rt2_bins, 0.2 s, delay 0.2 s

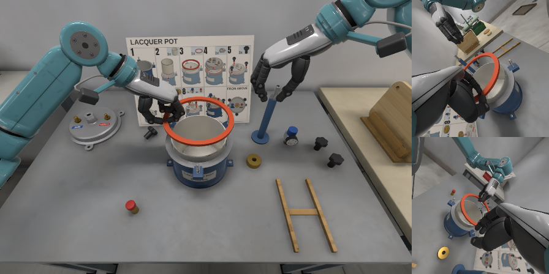R 502 -143 1033, 0 0 -100, 18 98 0, 18, tips 15 30 124, 21 63 125, 4 63 125. L 505 98 947, -3 -1 -100, -19 98 -1, 0, tips 19 -35 107, 19 -56 108, 6 -45 63. Base. Head 0 50. Camera 176 0 1283, 64 0 -77, 0 -100 0

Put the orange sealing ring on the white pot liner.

0 128 128 128 128 128 128 208 128 128 128 128 128 128 128 128 128 126 128 128 131 128 129 255 128 128 128 128 128 128 128 128 128 128 128 128 128 128
